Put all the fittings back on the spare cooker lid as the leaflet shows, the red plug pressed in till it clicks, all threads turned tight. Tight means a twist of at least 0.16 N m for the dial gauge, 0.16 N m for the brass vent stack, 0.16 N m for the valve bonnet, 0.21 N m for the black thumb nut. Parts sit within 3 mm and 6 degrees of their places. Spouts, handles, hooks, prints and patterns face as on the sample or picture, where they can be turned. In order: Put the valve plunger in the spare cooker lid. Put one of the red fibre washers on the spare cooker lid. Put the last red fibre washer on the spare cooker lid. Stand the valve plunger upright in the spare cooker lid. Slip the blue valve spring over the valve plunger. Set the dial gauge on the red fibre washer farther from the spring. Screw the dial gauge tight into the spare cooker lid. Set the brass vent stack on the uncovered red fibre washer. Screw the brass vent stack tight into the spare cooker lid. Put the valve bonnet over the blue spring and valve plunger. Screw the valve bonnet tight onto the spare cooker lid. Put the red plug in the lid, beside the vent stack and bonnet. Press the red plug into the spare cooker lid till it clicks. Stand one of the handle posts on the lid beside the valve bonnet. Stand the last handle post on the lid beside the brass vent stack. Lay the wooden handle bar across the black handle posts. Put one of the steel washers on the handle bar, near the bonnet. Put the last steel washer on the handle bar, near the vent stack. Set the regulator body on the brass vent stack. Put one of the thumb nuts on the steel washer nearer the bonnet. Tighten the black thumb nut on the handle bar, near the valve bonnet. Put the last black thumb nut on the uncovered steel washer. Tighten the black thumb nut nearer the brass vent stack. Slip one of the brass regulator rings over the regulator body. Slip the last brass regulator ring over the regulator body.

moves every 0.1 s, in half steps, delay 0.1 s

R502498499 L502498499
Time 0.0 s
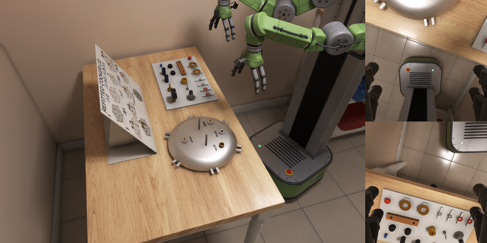C546 R543685593500600500555500417126t518426647i518574647m482574647r482426647e613648573 L561685488500600500445500583126t518574647i518426647m482426647r482574647e637638488

B503501497
B510502490
B520505480
B530507470
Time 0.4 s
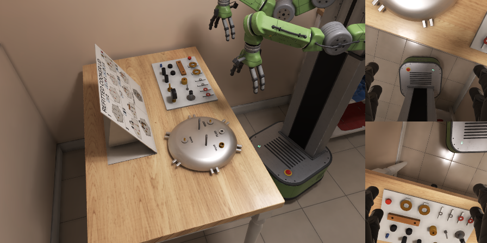C546 R543685594500600500553500415126t518426647i518574647m482574647r482426647e611648571 L558684488500600500447500585126t518574647i518426647m482426647r482574647e632638486

L495504493 B539508461
B546509454
B551510450
B554511447
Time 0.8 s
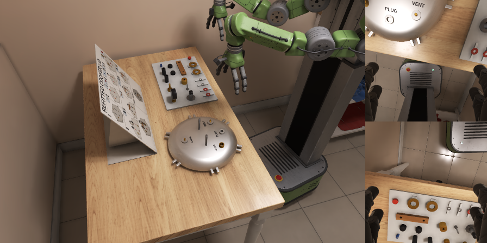C546 R536685595500600500541500409126t518426647i518574647m482574647r482426647e601648564 L537685489500600500459500591126t518574647i518426647m482426647r482574647e611638477

B554511446
B553510447
B550509449
B545509454
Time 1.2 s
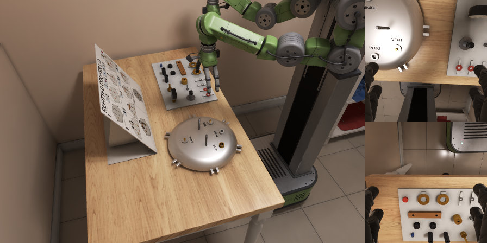C546 R529685599500600500526500403126t518426647i518574647m482574647r482426647e588648558 L512685493500600500474500597126t518574647i518426647m482426647r482574647e584638470

B538508462
R506498501 B530506470
B520504479
B510503489
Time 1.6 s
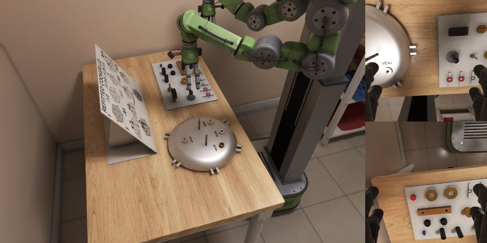C546 R525685602500600500516500401126t518426647i518574647m482574647r482426647e581648555 L498685499500600500484500599126t518574647i518426647m482426647r482574647e568638468

hold
hold
hold
hold
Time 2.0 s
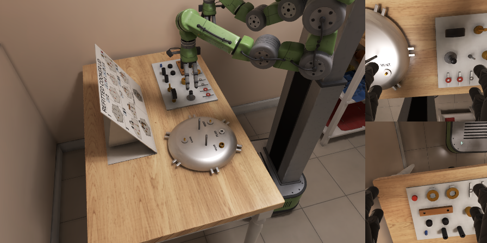C546 R526685603500600500516500401126t518426647i518574647m482574647r482426647e580648555 L499684499500600500484500599126t518574647i518426647m482426647r482574647e568638468

hold
hold
hold
hold
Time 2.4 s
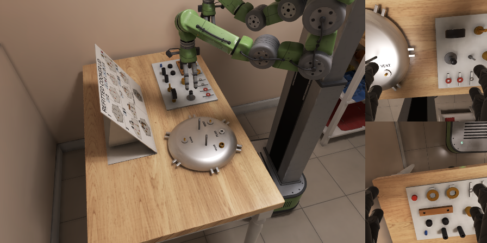C546 R525685602500600500516500401126t518426647i518574647m482574647r482426647e580648555 L498685499500600500484500599126t518574647i518426647m482426647r482574647e567638468

hold
hold
hold
hold
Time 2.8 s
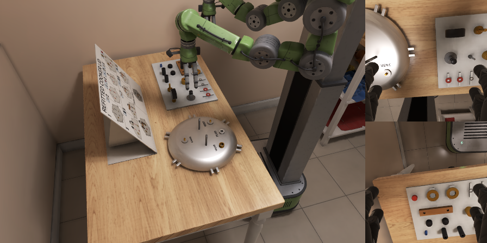C546 R526685602500600500516500401126t518426647i518574647m482574647r482426647e580648555 L498685499500600500484500599126t518574647i518426647m482426647r482574647e567638468

hold
hold
hold
hold
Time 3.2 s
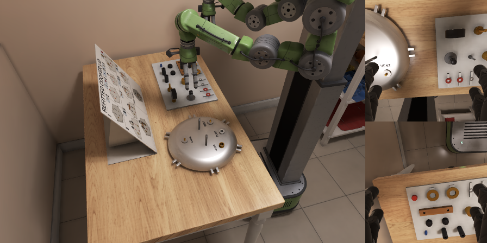C546 R525685602500600500516500401126t518426647i518574647m482574647r482426647e580648555 L498685499500600500484500599126t518574647i518426647m482426647r482574647e567638468

hold
hold
R498498498 L499500494
R481500497t500506500i500494500m500494500r500506500 L494498479
R465502496t500512500i500489500m500489500r500511500 L486498458500498500500
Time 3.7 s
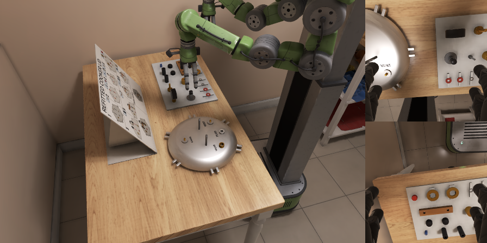C546 R525685602500600500516500401126t518426647i518574647m482574647r482426647e579648556 L498685498500600500484500599126t518574647i518426647m482426647r482574647e567638467

R451504486t500511500i500489500m500489500r500511500 L478500431500494500500
R442508472500498500500t500509499i500489499m500489499r500511499 L472500410500490500500
R444508457500496502500t500506500i500489500m500489500r500511500 L473500395500484500500
R450508448500496502500t500505500i500489500m500489500r500511500e481504497 L479498390500478500500
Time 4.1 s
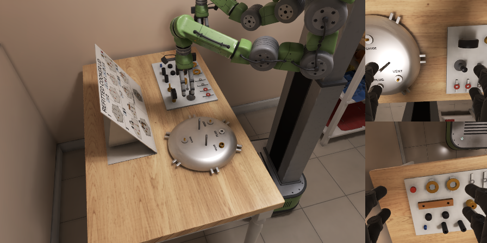C546 R515686600501600500516499401106t518439647i518561647m482561647r482439647e574649558 L493685485500600500480500598126t518574647i518426647m482426647r482574647e566637463

R459510442t500506500i500488500m500488500r500512500e486498492 L486498389498472500500
R465512439500496502500t500507500i500489498m500489498r500511498e490502490 L491498390498466500500
R468512437t500508500i500489494m500489494r500511494e492506489 L497500389500464500500
R470510434500496502500t500508500i500488487m500488487r500512487e492502489 L501498390500464500500
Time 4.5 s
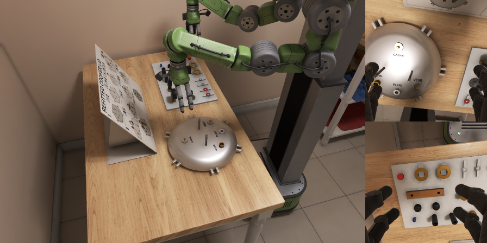C546 R503690586501600500520500402081t518448647i518545646m482545646r482455646e571650556 L489685458500600501457499590126t518574647i518426647m482426647r482574647e564637453

R474512434t500508498i500488486m500488486r500512486e492504489 L507498389498466500500
R478512433498496500500t500509494i500489490m500489490r500511490 L513500388498466500500
R480512432t500509491i500489495m500489495r500511495 L521500391498464500500
R482514432498496502500t500510488i500490499m500490499r500510499 L526498392498464500500
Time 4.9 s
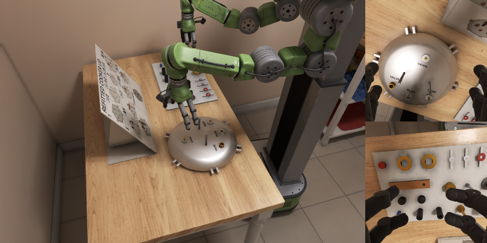C546 R497692571501600500522500402055t518459643i518530632m482530632r482470632e569651554 L490685434500600501434499576126t518574647i518426647m482426647r482574647e565638445

R486516431t500511489i500489499m500489499r500511499 L532498395498466500500
R488516431500496500500t500509493i500495500m500495500r500505500 L536498396498466500500
R488516431500496500500t500508497i500495500m500495500r500505500 L543498397498464500500
R490518431498496500500t500507499 L547500400498464500500
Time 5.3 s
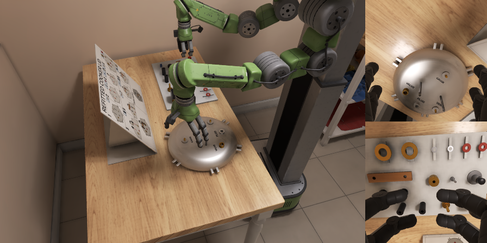C546 R494696556501600501525501403032t518472631i518520631m482520631r482480631e567655551 L497685410500600501417499555126t518574647i518426647m482426647r482574647e568638438

R492520432t500506500i500498500m500498500 L552500403500464498500
R494520434t500505500 L557498407500466498500
R498518445t500505500 L563498410498466500500
R503516461t500502499i500497499m500497499r500503499 L568498413498464500500
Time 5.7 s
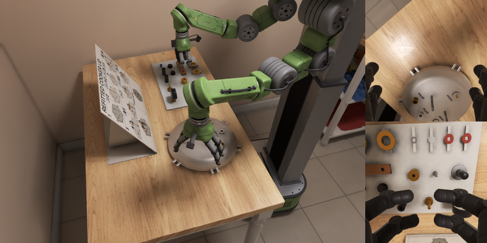C546 R492701541501600500526500403023t518479631i518518631m482518631r482483631e566658548 L509685389500600501405499531126t518574647i518426647m482426647r482574647e571639431

R502508479t500505497i500491495m500491495r500509495 L573498418498464498500
Rt500501499i500498499m500498499r500501499 L577498421498466498500
Rt500501501i500503501m500503501r500497501 L582498427500472500500
L583498430500476500500
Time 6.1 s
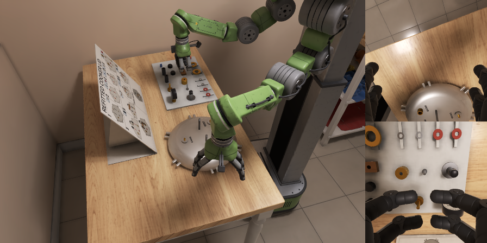C546 R492702537500600500526500403014t518483629i518513628m482513628r482487628e566659548 L525685370500600501400500505126t518574647i518426647m482426647r482574647e577639425

R502498502500498500500 L584498436498482498500
L582498445498488498500
L566498460
L546498476
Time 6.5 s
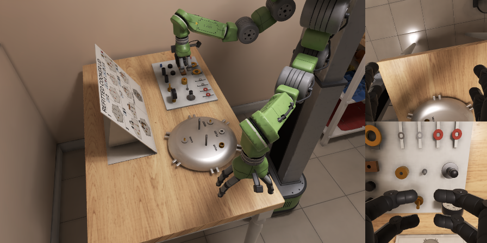C546 R492702537501600500527500404019t518482631i518517630m482517630r482483630e566659548 L542685357499600501400499493126t518574647i518426647m482426647r482574647e582638421

L525498490
hold
hold
L500498502500498500500
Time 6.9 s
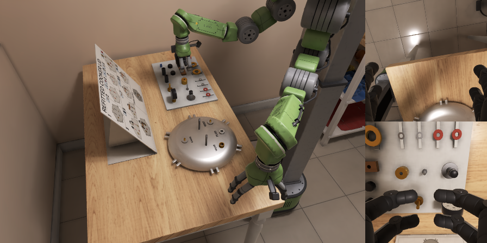C546 R492702537501600500527500404019t518482631i518518630m482518630r482483630e566659548 L547685354500600500400500493126t518574647i518426647m482426647r482574647e583638420

hold
L502498502500500500500
hold
L501498504
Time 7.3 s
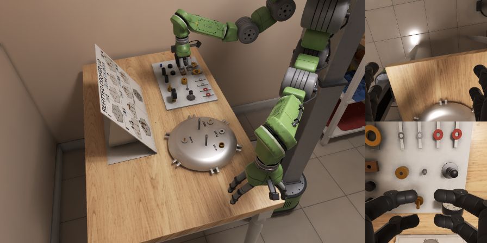C546 R492702537500600500527500404019t518482631i518518630m482518630r482483630e566659548 L547685354500600501400500492126t518574647i518426647m482426647r482574647e583638420

R503500504
hold
hold
hold
R500502502 L502502502
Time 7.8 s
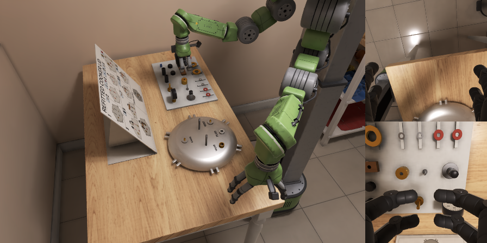C546 R492702537501600500527500404019t518482631i518518630m482518630r482483630e566659548 L547685354500600501400500492126t518574647i518426647m482426647r482574647e583638420

R500516502e500514500 L502516502e498514500
R503534504e502528502 L502534502e500528500
R503540504e504536501 L502540502e500536502
R502536502e502536500 L500534502e500536500
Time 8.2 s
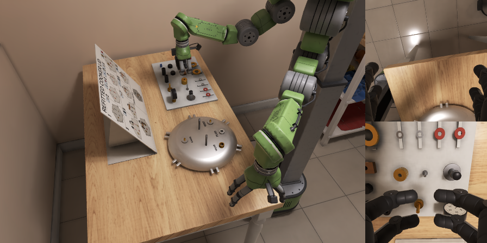C546 R492709537500600500527500404019t518482631i518518630m482518630r482483630e566664548 L547691354500600501400500493126t518574647i518426647m482426647r482574647e583643420

R500536502e500536500 L500534502e500536500
R500532502e500534500 L502532502e500534500
R502520502e498530498 L502520502e498528498
Re500516500
